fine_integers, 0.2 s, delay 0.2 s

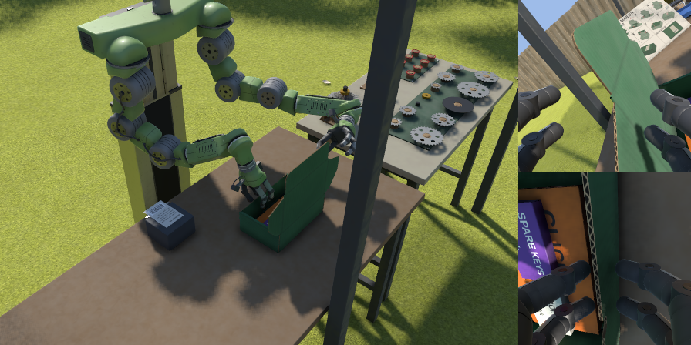R 513 -51 842, 25 18 -95, -97 3 -25, 20, tips 18 -19 146, 18 17 146, -18 18 146, -18 -17 146. L 672 125 1027, 31 -95 -7, -78 -22 -58, 76, tips 18 46 146, 18 -46 147, -18 -46 146, -18 46 147. Base. Camera 1311 -1050 2002, -49 60 -63, 77 64 1
51281,-5148,84243,-19967,20127,-742,2030,1849,-1910,14638,1842,1720,14593,-1842,1793,14581,-1842,-1734,14602,67228,12532,102702,12018,-16365,18035,7650,1813,4648,14625,1842,-4602,14653,-1842,-4589,14648,-1842,4565,14663,0,0,0

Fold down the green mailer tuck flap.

51251,-5148,83978,-20001,20176,-708,803,1849,-1180,14655,1842,1064,14669,-1842,1145,14656,-1842,-1028,14678,66679,10179,102784,12069,-16432,18434,7702,1814,4591,14624,1842,-4657,14652,-1842,-4642,14648,-1842,4599,14663,-7,-1,-1
